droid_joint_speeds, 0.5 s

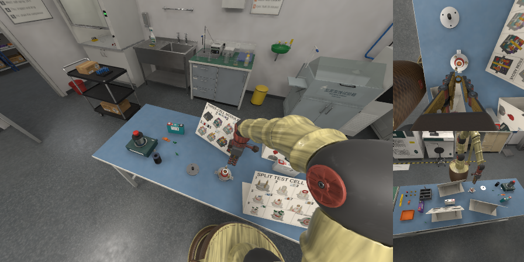R joints -12 -6 33 106 -1 47 -70, 469 90 229, -1 -1 -100, 99 -14 -1, 17. Torso joints 279. Base. Camera 53 211 918, 65 15 -75, 22 -97 0

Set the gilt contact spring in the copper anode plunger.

[-0.05, 0.24, 0.20, -0.05, 0.00, -0.40, 0.06, 0.90, 0.000, 0.000, 0.000, 0.000]
